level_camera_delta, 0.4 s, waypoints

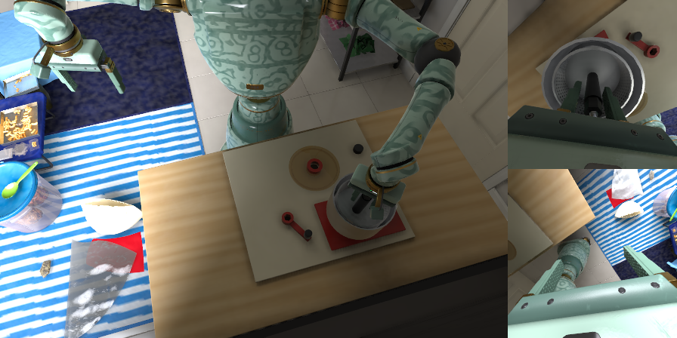R -395 565 517, 0 100 0, -100 0 8, 110. L 261 765 294, -1 100 0, -87 0 50, 40. Base. Camera 940, -3 89 45, 100 3 0

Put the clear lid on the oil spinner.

R500500500 L500465500500500500542 B500500499
